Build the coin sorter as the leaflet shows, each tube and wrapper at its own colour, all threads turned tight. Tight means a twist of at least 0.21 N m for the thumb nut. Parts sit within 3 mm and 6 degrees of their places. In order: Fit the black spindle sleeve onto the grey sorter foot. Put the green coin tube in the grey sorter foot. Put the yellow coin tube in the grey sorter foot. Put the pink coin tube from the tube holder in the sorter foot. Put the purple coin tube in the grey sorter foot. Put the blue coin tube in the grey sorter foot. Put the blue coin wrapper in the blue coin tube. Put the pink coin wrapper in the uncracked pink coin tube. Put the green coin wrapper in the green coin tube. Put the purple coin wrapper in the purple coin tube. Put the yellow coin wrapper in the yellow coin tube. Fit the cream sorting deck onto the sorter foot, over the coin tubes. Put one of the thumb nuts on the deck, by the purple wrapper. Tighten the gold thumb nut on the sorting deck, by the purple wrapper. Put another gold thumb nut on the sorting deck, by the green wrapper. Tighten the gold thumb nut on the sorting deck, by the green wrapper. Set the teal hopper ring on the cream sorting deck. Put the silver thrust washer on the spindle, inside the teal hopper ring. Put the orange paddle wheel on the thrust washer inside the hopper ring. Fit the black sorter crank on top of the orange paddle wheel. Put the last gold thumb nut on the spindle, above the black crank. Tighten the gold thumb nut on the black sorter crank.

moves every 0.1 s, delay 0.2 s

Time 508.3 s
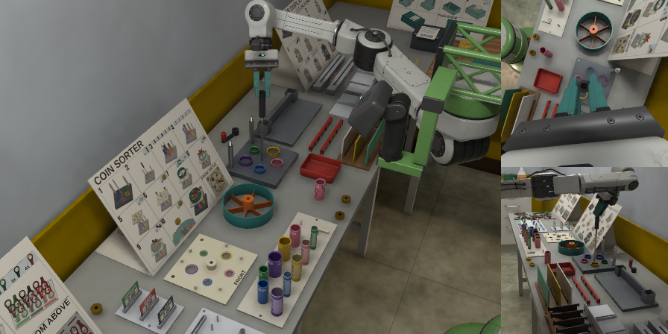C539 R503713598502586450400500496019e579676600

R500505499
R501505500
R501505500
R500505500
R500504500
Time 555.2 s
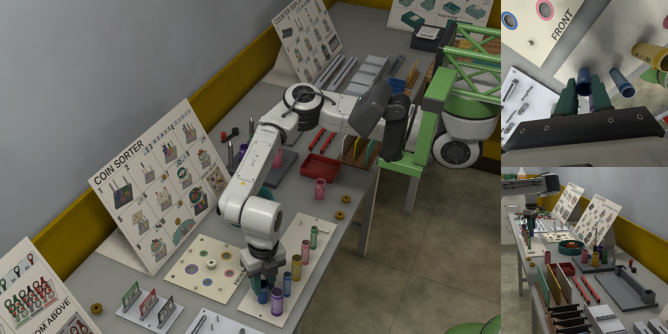C539 R503764464500600500590500543026e527684540

R500457506
R500454514
R500459524
R500471537
R500484546
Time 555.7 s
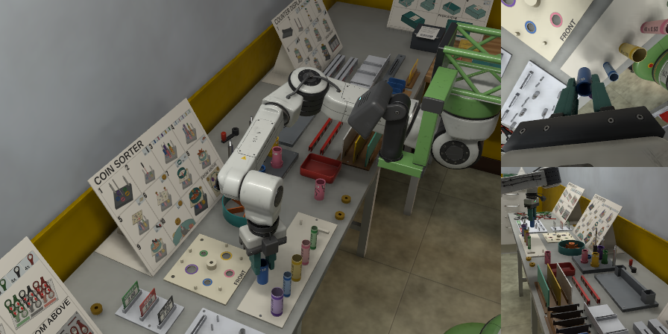C539 R503746467500600500590500543026e530674544

R499494552e521500544
R499500554
R499502555
R499502555
R500502556
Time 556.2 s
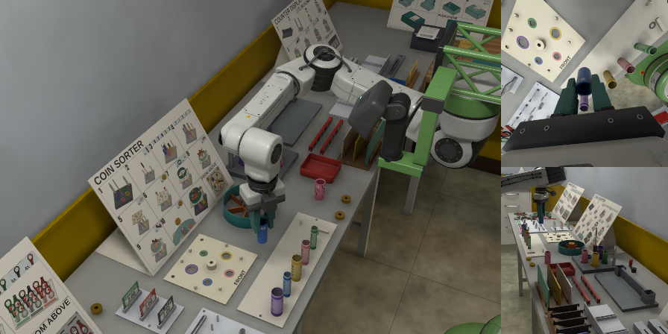C539 R502737492500600500590500543026e540670564

R500502556
R499502556
R499502555
R499502555
R499502555
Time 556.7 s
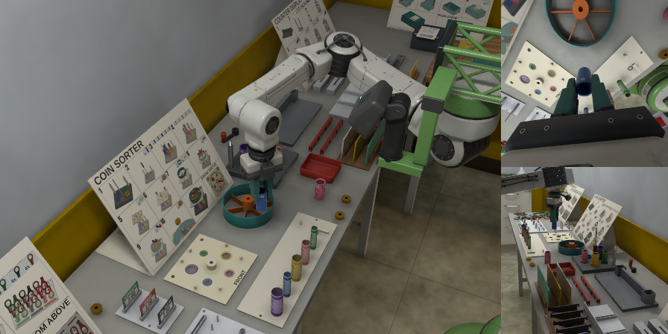C539 R502739522500600500590500543026e556671583

R499502556
R499502556
R499502555
R499502555
R499504554
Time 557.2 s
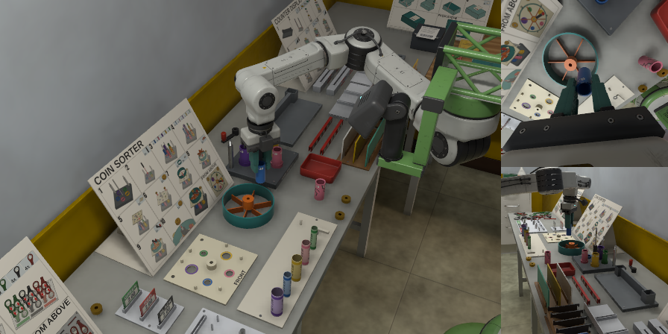C539 R501740552500600500590500543026e571673595

R499508551
R500517545
R500526537
R500527522
R500522509
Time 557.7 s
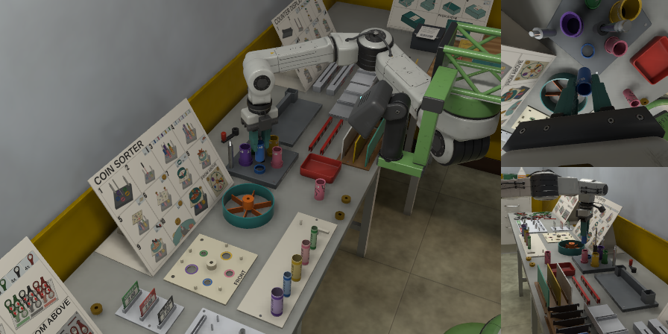C539 R501744580500600500590500543026e580677601

R500512502
hold
R500500500
hold
hold
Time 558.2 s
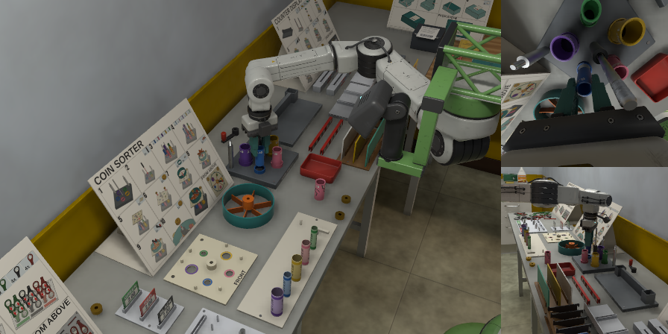C539 R501754586500600500590500543026e581682602

R500503500
R500507500
R500510500
R500510500
R500510500
R500509499
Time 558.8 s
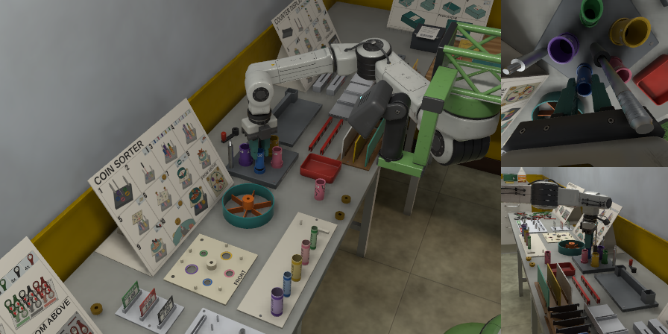C539 R501757586500600500590500543026e581684602

R500506499
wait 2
R500500501500500500511
hold
R501500500
hold
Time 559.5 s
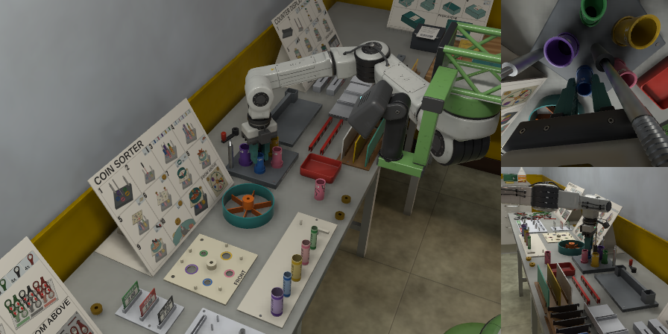C539 R501760586500600500590500543026e580686602

hold
hold
R500498500
R500490499
R500482496
R502480481
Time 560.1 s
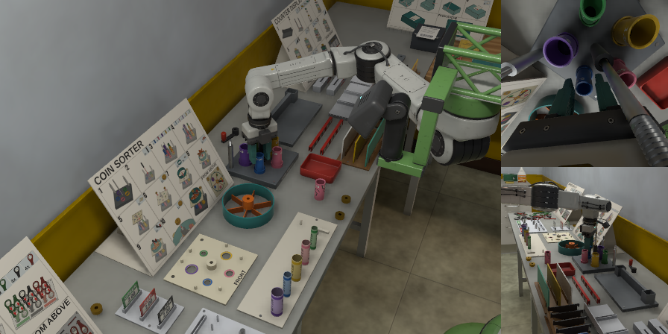C539 R501760586500600500590500543037e580686602

R505483465e498490498
R507488454e493493496
R507494449
R507498446
R508499446500500500497
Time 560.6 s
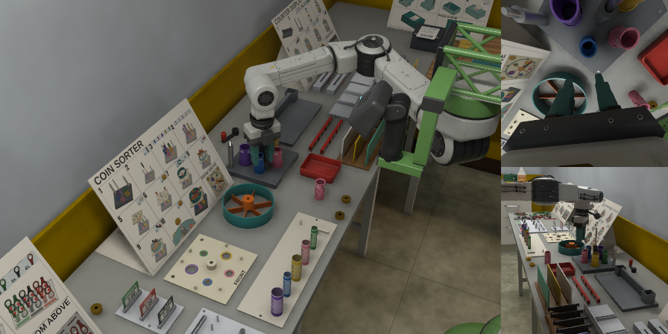C539 R503752570500600500590500543037e579681601

R508498446
R508498446
R508499446
R508499447
R507499447
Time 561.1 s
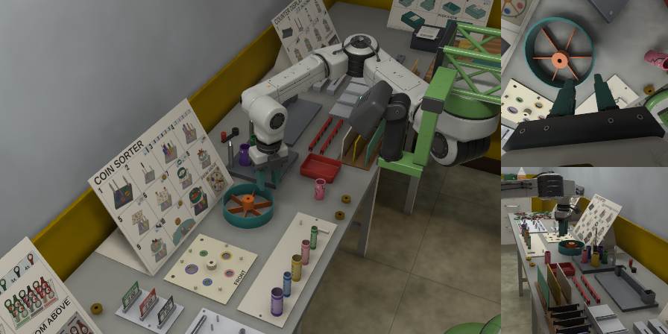C539 R507751541500600501590500543034e569678595

R507499446
R508499446
R508498446
R508498446
R508499446499500500497
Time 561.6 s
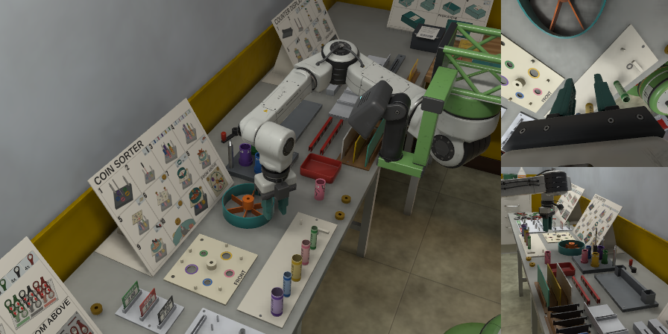C539 R511751512500600501590500543034e554676583

R508499447499500500497e472504463
R507499447e473504460
R507499448e475503458
R507499452
R505499463
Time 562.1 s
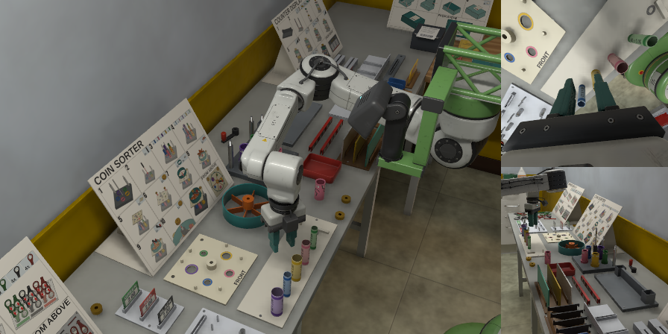C539 R515750483500600500590500543031e538677563

R504499475
R502499488
R501499496
hold
hold
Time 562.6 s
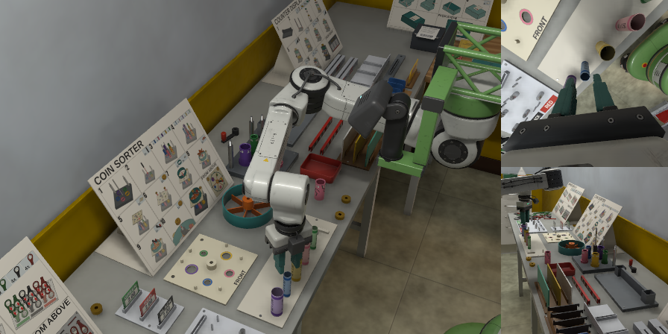C539 R517750469500600500590500543031e531677549

R500504500
R500510500
R501516500
R501519500
R501517501
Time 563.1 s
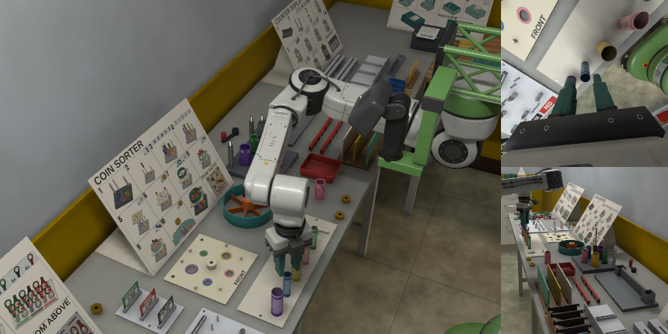C539 R517753468500600500590500543031e531678548

R501511500
R500506500
R500502500
hold
R500499500500500500483
